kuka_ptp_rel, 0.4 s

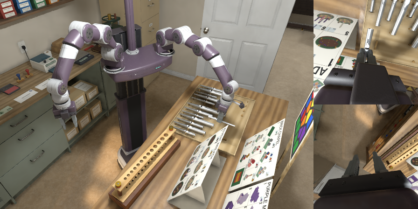R joints 54 30 24 77 0 49 -38, 333 -556 362, 0 0 -100, 27 96 0, 41. L joints 6 68 15 47 9 52 -163, 597 215 212, -1 -12 -99, -47 88 -10, 13. Torso joints 974. Base. Camera 1235 -637 1147, -65 42 -63, 54 84 0

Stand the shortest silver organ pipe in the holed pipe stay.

R: PTP_REL {A1 -0.06, A2 0.07, A3 -0.02, A4 -0.06, A5 -0.02, A6 0.03, A7 0.07}
L: PTP_REL {A1 0.03, A2 0.23, A3 -0.11, A4 -0.20, A5 -0.01, A6 0.10, A7 -0.01}
L: GRIP(8.3)
SET_base({forward 0.0, left -4.7, turn_left 4.62})
